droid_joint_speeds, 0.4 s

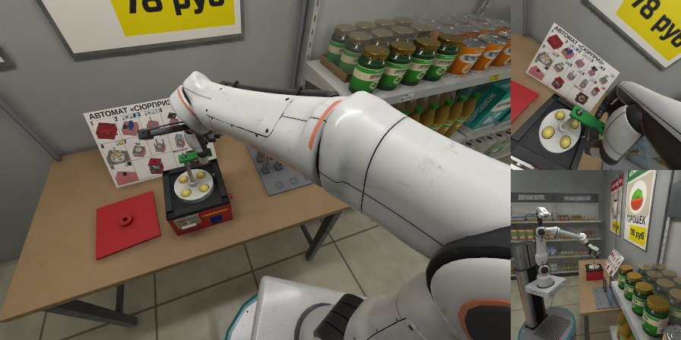R joints -51 -3 112 -32 44 24, 431 417 250, 0 1 -100, 87 49 1, 11, tips 25 43 155, 25 86 156, 9 63 89, -15 60 80, -31 59 72. Torso joints 428. Base. Camera 16 173 722, 63 12 -77, 19 -98 0

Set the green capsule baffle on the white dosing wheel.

[0.00, 0.04, 0.10, -0.03, -0.16, 0.14, 1.00, 0.000, 0.000, 0.000, 0.000, 0.000, 0.000, 0.000, 0.000, 0.000, 0.000, 0.000, 0.000, 0.000, 0.000, 0.000, 0.000, 0.000, 0.000, 0.000]
